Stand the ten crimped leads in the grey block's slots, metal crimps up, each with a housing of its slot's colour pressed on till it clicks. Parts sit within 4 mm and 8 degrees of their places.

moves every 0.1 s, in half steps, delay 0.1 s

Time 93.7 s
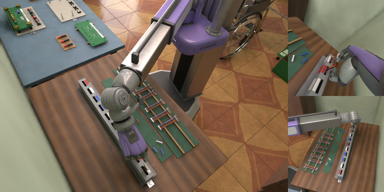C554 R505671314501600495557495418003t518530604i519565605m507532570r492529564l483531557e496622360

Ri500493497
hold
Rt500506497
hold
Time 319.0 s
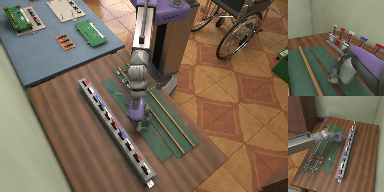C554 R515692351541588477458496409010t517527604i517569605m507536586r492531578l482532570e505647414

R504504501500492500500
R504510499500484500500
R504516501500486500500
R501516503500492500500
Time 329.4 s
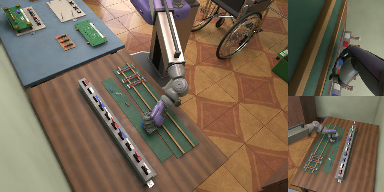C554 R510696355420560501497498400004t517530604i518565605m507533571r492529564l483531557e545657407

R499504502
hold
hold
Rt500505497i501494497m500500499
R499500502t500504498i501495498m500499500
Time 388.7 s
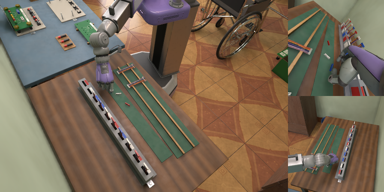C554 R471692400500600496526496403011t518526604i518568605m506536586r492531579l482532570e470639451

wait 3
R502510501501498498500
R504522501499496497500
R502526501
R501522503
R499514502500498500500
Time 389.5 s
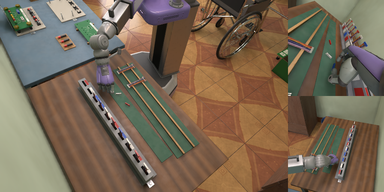C554 R471696400501600496527496404011t518526604i518568605m506536586r492531579l482532570e469643451

R501506503
R499502502
hold
R499498502t499504500i500497500
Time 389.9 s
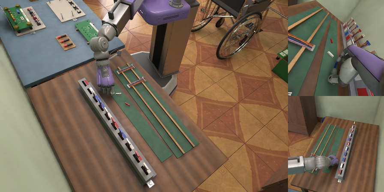C554 R471698400501600496528496404011t518526604i518568605m506536586r492531579l482532570e469644451

Rt500505500i501496500
Rt500501500i500499500r500500499
Rt500502499i500497499m500499498r500499497l501500498
Rm500498496r500499496l501499496
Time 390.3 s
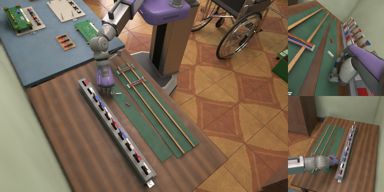C554 R471698400501600496528496404006t518529604i518566605m506536586r492531578l482532570e469644451

Rt500503499m500498496r500499496
Rt500503499i500497499m500498496r500499496l501499496
R499496502m500498496r500499496l501500496
Rt500504499m500499496r500499496l501500497
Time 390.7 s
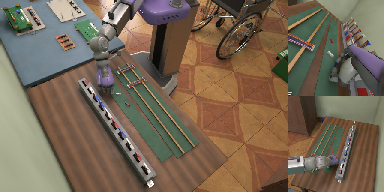C554 R471698400501600496528496404004t517530604i518565605m506534582r492530574l483531566e469644451

Rm500499497r500499496l501500498
Rm500500497r500500496
Rt500503499
Rm500501500r500500499l500500501
hold
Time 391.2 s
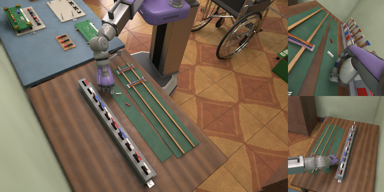C554 R471698400501600496528496404003t517530604i518565605m507533577r492529570l483531562e469644451

R502494501t501504498i501496498m500500499r499500498
R500488500m500500498l501500499
R500474500499500502500m500500497r500500497
R500460500499498504500r500500497l501500499
R499442497496496507500m500499498r500500497l501500499
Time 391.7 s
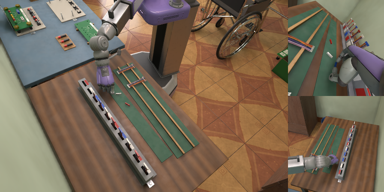C554 R471696400501600496528496404004t518530604i518565605m507533575r492529569l483531561e469642451

R497430491494492511500
R490418480492488516500
R485412470489486520500
R478416459489484521500r500500497
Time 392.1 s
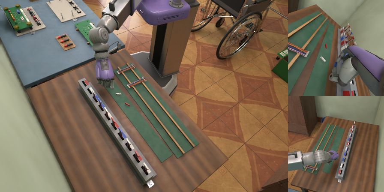C554 R470683398494600493533495406003t518530604i518565605m507533573r492529567l483531560e470632450

R475426454487484521500t500505498i501495498m500500499l501500500
R472444451487484521500t500506497i501494497m500500498l501500499
R469458454487484521500t500507497i501493497r499500497
R468478458487486519500t500508497i501492497m500500498l500501499
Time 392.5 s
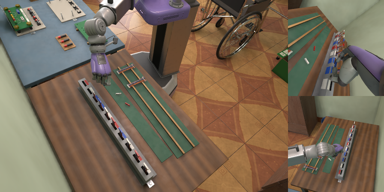C554 R465669389482597483544493410003t518530604i518565605m507532573r492529566l483530559e468621444

R470490465488486517500t500509496i501491496
R475500475489488513500r500500498
R482504484490492511500m500500499l501500500
R490504492494496506500t500507497i501493497
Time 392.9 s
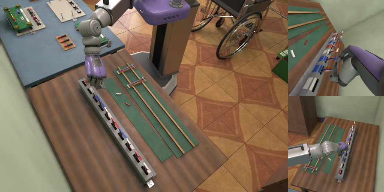C554 R460666382473593475552492415003t518531604i518565605m507533571r492529564l482531557e465621439

R496502499497498503500t500504498i501495498
Ri501496498m500500502l501500502
Rt500503498m500500503r499501501l501500503
Rm500500504r499501502l501500504
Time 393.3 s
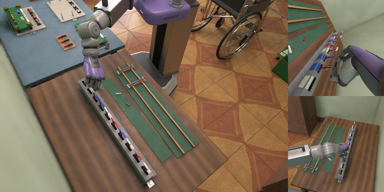C554 R457667380470591471555491417003t517531604i518565605m507532570r492529564l483531557e464622439

hold
hold
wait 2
R501502503494502506500
R503506505488506511500
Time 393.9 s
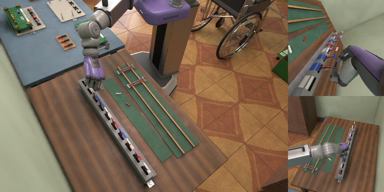C554 R457667380470591471555491417003t517531604i518565605m507532574r492530567l483531560e464622439

R504510506482508515500
R503510505482508517500
R501512503480504523500
R501514503478502527500
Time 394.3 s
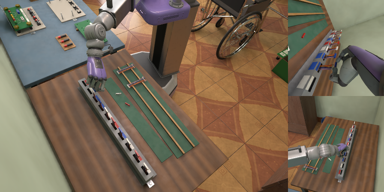C554 R458669380461585464552488415003t517531604i518565605m507532574r492530567l483531560e469627443

R499510502483500520500
R497504501492500510500
R496500501
hold
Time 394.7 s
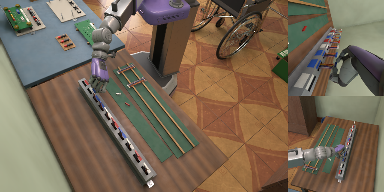C554 R457671380451576456553486416003t517531604i518565605m507532574r492530567l483531560e473632447

R498498499
hold
hold
hold
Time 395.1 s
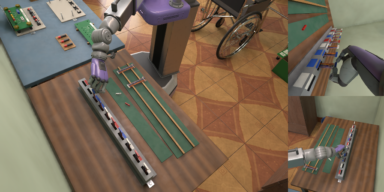C554 R457671379451575456553486416003t517531604i518565605m507532574r492530567l483531560e473632447

hold
R499498502
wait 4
R500498500
hold
R503498499
hold
hold
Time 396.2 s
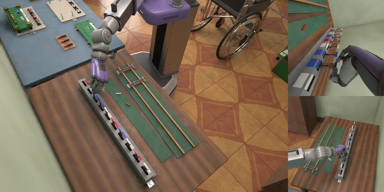C554 R457671379451575456553486416003t517531604i518565605m507532574r492530567l483531560e473633446

hold
R499496502501500496500
R497496503505500491500
R495496503509500486500
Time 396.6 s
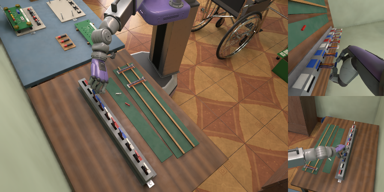C554 R457671378452576457553486416003t517531604i518565605m507532574r492530567l483531560e473632446

R495496503511500485500
R497496501512500483500
R497496501515500482500
R497496501515500480500
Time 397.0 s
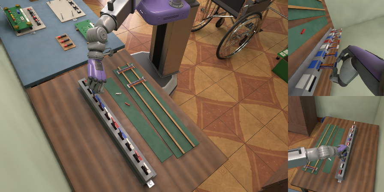C554 R456671379460584463551487415003t517531604i518565605m507532574r492530567l483531560e469629444

R496496501515500480500t501503499i501495497
R496498499515500480500
R498498499516500478500
R498498499516500478500
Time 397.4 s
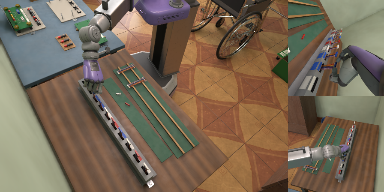C554 R456671379470591471550489414003t518530604i518565605m507532574r492530567l483531560e464626439

R496496501516500478500
R496496499516500476500
R496496499516500476500t500504499i500498500
R498498499516500476500t499499501i499503502m499504513r500502511l500502511
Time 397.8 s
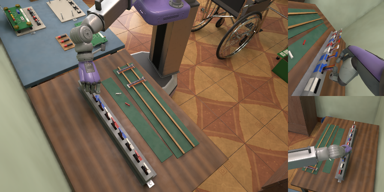C554 R456671379487598482548491413000t518533603i519561603m507532574r492530567l483531560e458624434

R497498501516500478500
R497498501516500478500
R497498501512500483500
Rl500500501
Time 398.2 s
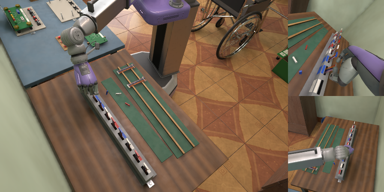C554 R456671379501600493547493412003t518532604i518564605m506536587r492532578l482532570e451623429

hold
hold
hold
hold
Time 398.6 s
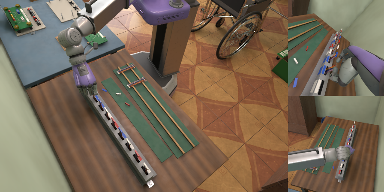C554 R456671379504600494547493412003t517532604i518564605m506536587r492532578l482532570e449623427

hold
hold
hold
hold
hold
hold
R501496503
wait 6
R499490502
R499482502
R501472503
R503470505t500498500i500502501
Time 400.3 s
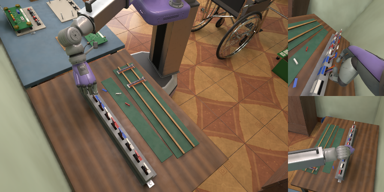C554 R456670379504600495547493412003t517532604i518564605m506536587r492532578l482532570e449622427

R511478516499492502500t500495500i499505501
R521492530499482504500t500495500
R528516547497474508500
R525536559496470507500
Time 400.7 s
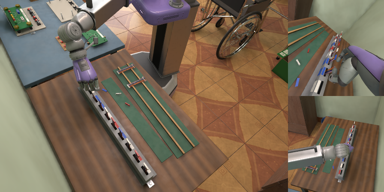C554 R458666381503600494551494414009t518528604i518568606m506536587r492532578l482532570e451618429

R520558566496468507500
R514570566496468507500
R510576558496470507500
R507572549496472505500
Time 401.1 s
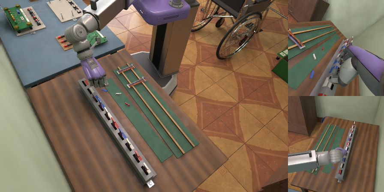C554 R462676393499600491568494427011t518527604i517569606m506536587r492532578l482532570e453627437

R503562535499476504500
R502554526499480504500
R501544515497482503500
R501534511497486503500
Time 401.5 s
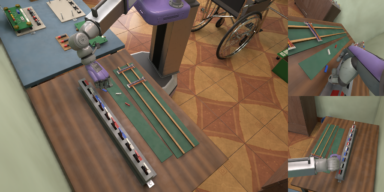C554 R463689400497599489579495439011t518527604i517569606m506536587r492532578l482532570e452637442

R501518504
R501506504500496500500
R501498503500498500500
hold
